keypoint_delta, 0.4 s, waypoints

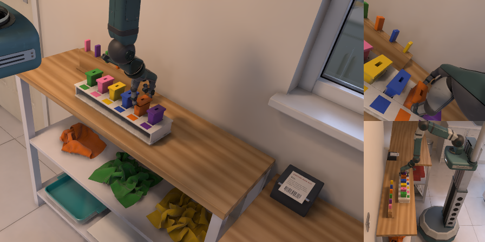R -40 624 980, 0 100 0, 70 0 71, 35, tips 15 11 124, 16 80 126, 7 44 63. Camera 737, 9 58 81, 99 -15 0

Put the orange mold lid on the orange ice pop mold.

R500507500510500509491500490t500501500i500499500m500501500
